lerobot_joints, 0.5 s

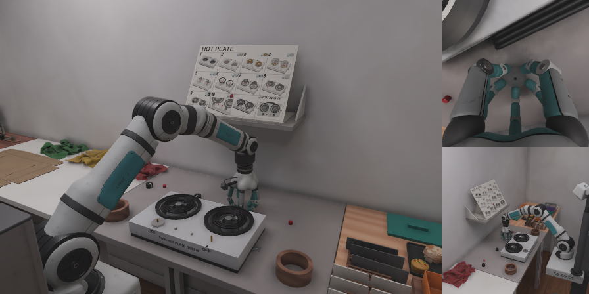R joints 14 42 77 -1 60 -25, 692 -169 19, 0 0 -100, 98 20 0, 38, tips 0 -27 146, 26 -8 146, 16 22 146, -16 22 147, -26 -8 146. Torso joints 594. Base. Camera -232 -540 609, 84 43 -33, 45 -89 -1
{"j1.pos": 13.8, "j2.pos": 42.2, "j3.pos": 76.7, "j4.pos": -0.7, "j5.pos": 60.3, "j6.pos": -25.1, "grip.pos": 24, "thumb_x.pos": 0.0, "thumb_y.pos": -27.2, "thumb_z.pos": 146.3, "index_x.pos": 26.1, "index_y.pos": -8.2, "index_z.pos": 146.2, "middle_x.pos": 15.5, "middle_y.pos": 21.9, "middle_z.pos": 146.3, "ring_x.pos": -16.0, "ring_y.pos": 22.2, "ring_z.pos": 146.5, "little_x.pos": -25.5, "little_y.pos": -8.5, "little_z.pos": 146.3, "t1.pos": 593.8, "forward.pos": 0.0, "left.pos": 0.0, "turn_left.pos": 0.0}

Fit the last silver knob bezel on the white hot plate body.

{"j1.pos": 14.7, "j2.pos": 31.1, "j3.pos": 85.0, "j4.pos": -0.3, "j5.pos": 59.7, "j6.pos": -27.7, "grip.pos": 15, "thumb_x.pos": 0.0, "thumb_y.pos": -22.6, "thumb_z.pos": 144.6, "index_x.pos": 20.6, "index_y.pos": -6.8, "index_z.pos": 143.9, "middle_x.pos": 12.0, "middle_y.pos": 16.3, "middle_z.pos": 143.6, "ring_x.pos": -12.0, "ring_y.pos": 17.1, "ring_z.pos": 144.0, "little_x.pos": -20.8, "little_y.pos": -6.7, "little_z.pos": 144.6, "t1.pos": 593.9, "forward.pos": 0.0, "left.pos": -0.1, "turn_left.pos": 0.0}
